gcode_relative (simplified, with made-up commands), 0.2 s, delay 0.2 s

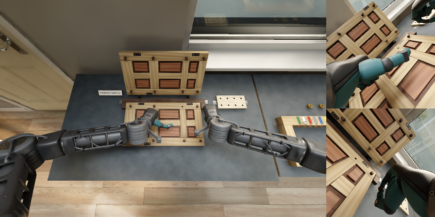R 446 -235 79, 7 -23 -97, 100 4 6, 3, tips 18 33 106, 18 58 107, 7 44 68, -10 41 60. L 416 49 86, 0 0 -100, -96 29 0, 0, tips 109 -41 66, 20 -42 64, 5 -40 64, -10 -38 58. Base. Head 0 69. Camera 216 0 785, 36 0 -93, 0 -100 0

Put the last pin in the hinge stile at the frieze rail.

T1 G91 G1 X9.9 Y14.7 Z0.2 A6.9 B-0.5 C-4.8 S1.6
